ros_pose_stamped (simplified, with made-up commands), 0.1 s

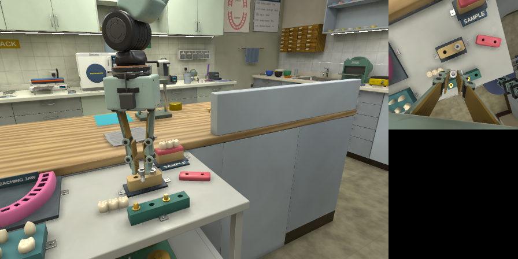R 567 529 121, -1 -1 -100, -50 -86 1, 22. Camera -17 657 408, 85 -43 -31, -45 -89 -1
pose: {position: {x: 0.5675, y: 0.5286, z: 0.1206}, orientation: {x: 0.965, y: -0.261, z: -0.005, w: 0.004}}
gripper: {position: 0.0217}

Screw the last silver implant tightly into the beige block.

pose: {position: {x: 0.5918, y: 0.5295, z: 0.1206}, orientation: {x: 0.996, y: -0.094, z: -0.002, w: -0.001}}
gripper: {position: 0.0000}
